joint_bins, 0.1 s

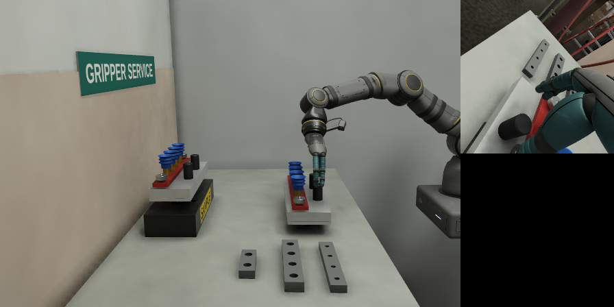R joints 4 44 38 63 9 62 -67, 536 257 119, 0 0 -100, 9 100 0, 81, tips 13 -9 104, 20 88 105, 5 89 105. Torso joints 488. Base. Camera 657 1385 413, 9 -98 -20, -100 -9 -3

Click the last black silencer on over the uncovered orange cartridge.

130 121 130 130 130 132 130 254 128 128 128 128 128 128 128 128 128 128 128 128 128
